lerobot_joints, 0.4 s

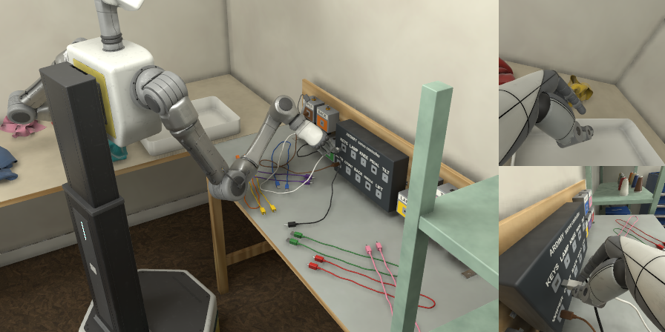R joints 17 14 -8 104 -35 -102 119, 609 -428 956, 61 -18 -77, -29 -96 0, 0, tips 17 39 134, 17 63 136, 7 49 67, -11 47 60. L joints -39 46 -13 140 -38 -57 151, 381 419 981, 84 -22 -50, -26 -97 0, 12, tips 15 -30 134, 17 -71 136, 7 -47 80, -11 -44 71. Torso joints 791. Base. Camera -676 -1547 1916, 54 67 -52, 76 -65 -4
{"right_j1.pos": 16.9, "right_j2.pos": 14.3, "right_j3.pos": -7.8, "right_j4.pos": 104.1, "right_j5.pos": -34.6, "right_j6.pos": -102.1, "right_j7.pos": 118.9, "right_grip.pos": 0, "right_thumb_x.pos": 16.7, "right_thumb_y.pos": 39.2, "right_thumb_z.pos": 134.2, "right_index_x.pos": 17.0, "right_index_y.pos": 62.8, "right_index_z.pos": 135.7, "right_middle_x.pos": 7.4, "right_middle_y.pos": 49.0, "right_middle_z.pos": 66.8, "right_ring_x.pos": -10.7, "right_ring_y.pos": 46.9, "right_ring_z.pos": 59.6, "left_j1.pos": -39.4, "left_j2.pos": 45.8, "left_j3.pos": -13.4, "left_j4.pos": 140.0, "left_j5.pos": -37.6, "left_j6.pos": -57.0, "left_j7.pos": 150.6, "left_grip.pos": 12, "left_thumb_x.pos": 15.2, "left_thumb_y.pos": -30.3, "left_thumb_z.pos": 134.0, "left_index_x.pos": 16.8, "left_index_y.pos": -70.7, "left_index_z.pos": 135.5, "left_middle_x.pos": 6.6, "left_middle_y.pos": -46.8, "left_middle_z.pos": 80.3, "left_ring_x.pos": -11.1, "left_ring_y.pos": -43.6, "left_ring_z.pos": 71.5, "t1.pos": 790.5, "forward.pos": 0.0, "left.pos": 0.0, "turn_left.pos": 0.0}

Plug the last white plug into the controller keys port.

{"right_j1.pos": 16.8, "right_j2.pos": 14.3, "right_j3.pos": -7.8, "right_j4.pos": 104.1, "right_j5.pos": -34.6, "right_j6.pos": -102.1, "right_j7.pos": 118.9, "right_grip.pos": 0, "right_thumb_x.pos": 18.7, "right_thumb_y.pos": 58.1, "right_thumb_z.pos": 127.7, "right_index_x.pos": 21.0, "right_index_y.pos": 42.6, "right_index_z.pos": 128.7, "right_middle_x.pos": 7.3, "right_middle_y.pos": 48.8, "right_middle_z.pos": 66.7, "right_ring_x.pos": -10.7, "right_ring_y.pos": 46.9, "right_ring_z.pos": 60.2, "left_j1.pos": -39.4, "left_j2.pos": 45.9, "left_j3.pos": -13.4, "left_j4.pos": 140.0, "left_j5.pos": -37.5, "left_j6.pos": -57.0, "left_j7.pos": 150.6, "left_grip.pos": 12, "left_thumb_x.pos": 15.5, "left_thumb_y.pos": -30.0, "left_thumb_z.pos": 134.0, "left_index_x.pos": 16.7, "left_index_y.pos": -70.4, "left_index_z.pos": 135.5, "left_middle_x.pos": 6.4, "left_middle_y.pos": -47.0, "left_middle_z.pos": 79.9, "left_ring_x.pos": -11.1, "left_ring_y.pos": -43.6, "left_ring_z.pos": 71.6, "t1.pos": 790.5, "forward.pos": 0.1, "left.pos": 0.0, "turn_left.pos": 0.0}
